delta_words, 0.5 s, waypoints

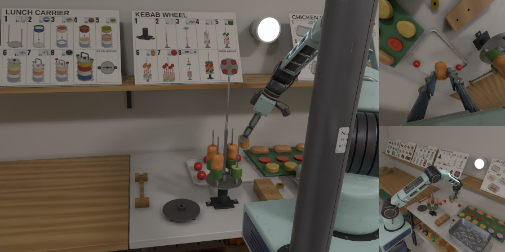R 223 423 1122, -39 91 15, -34 1 -94, 35. Base. Camera 603, 0 32 95, 100 -1 0

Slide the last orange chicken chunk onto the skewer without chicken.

R left 33 up 141 near 133 tipnear 1 ccw 14 tipright 1 close 3 B500500500
